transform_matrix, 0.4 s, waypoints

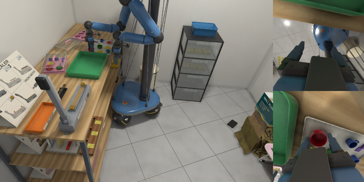R 438 32 38, 0 0 -100, 56 -83 0, 63. L 149 216 51, 0 0 -100, 0 -100 0, 94. Base. Camera -105 1597 890, 4 -76 -65, -99 -10 6
right matrix: 0.831 0.557 -0.001 0.438 0.557 -0.831 -0.001 0.032 -0.002 0.000 -1.000 0.038; gripper: 0.063
left matrix: 1.000 0.000 0.000 0.149 0.000 -1.000 0.000 0.216 0.000 0.000 -1.000 0.051; gripper: 0.094
base: 0.000 0.000 0.000

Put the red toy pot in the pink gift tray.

right matrix: 0.831 0.556 0.000 0.438 0.556 -0.831 -0.001 0.032 -0.001 0.000 -1.000 0.043; gripper: 0.050
left matrix: 1.000 0.000 0.000 0.150 0.000 -1.000 0.000 0.216 0.000 0.000 -1.000 0.051
